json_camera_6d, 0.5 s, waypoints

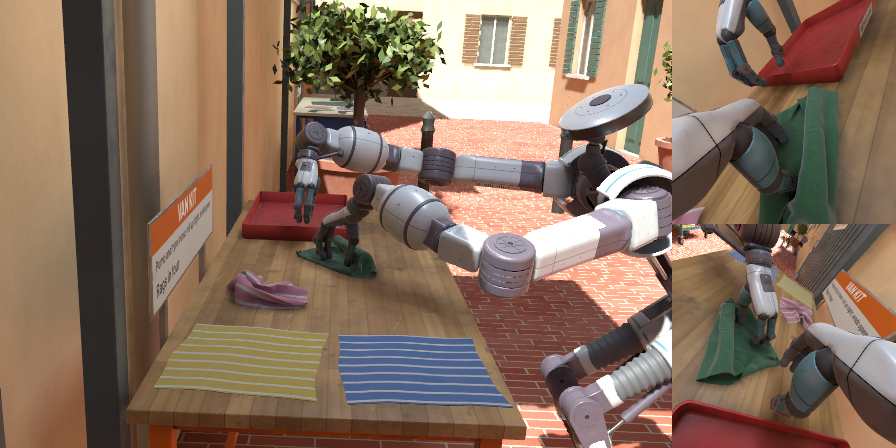R -89 -29 2068, -6 97 23, -17 22 -96, 55, tips 21 21 153, 30 96 155, 6 96 154. L 4 93 1942, -8 96 27, 78 22 -58, 54, tips 21 -21 153, 30 -95 155, 5 -95 155. Base. Camera 1459, 4 -97 -26
{"right": {"position": [-0.089, -0.029, 2.068], "rotation": [0.984, 0.095, -0.153, -0.171, 0.216, -0.961], "gripper": 0.055, "thumb": [0.021, 0.021, 0.153], "index": [0.030, 0.096, 0.155], "middle": [0.006, 0.096, 0.154]}, "left": {"position": [0.004, 0.093, 1.942], "rotation": [0.620, -0.164, 0.767, 0.781, 0.224, -0.584], "gripper": 0.054, "thumb": [0.021, -0.021, 0.153], "index": [0.030, -0.095, 0.155], "middle": [0.005, -0.095, 0.155]}, "base": [0.000, 0.000, 0.000]}

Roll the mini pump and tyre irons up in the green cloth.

{"right": {"position": [-0.089, -0.028, 2.068], "rotation": [0.984, 0.094, -0.150, -0.167, 0.216, -0.962], "gripper": 0.055, "thumb": [0.021, 0.021, 0.153], "index": [0.030, 0.095, 0.155], "middle": [0.006, 0.095, 0.154]}, "left": {"position": [0.001, 0.095, 1.945], "rotation": [0.621, -0.165, 0.767, 0.780, 0.226, -0.583], "gripper": 0.042, "thumb": [0.021, -0.026, 0.153], "index": [0.030, -0.089, 0.154], "middle": [0.006, -0.090, 0.154]}, "base": [0.000, -0.001, 0.000]}
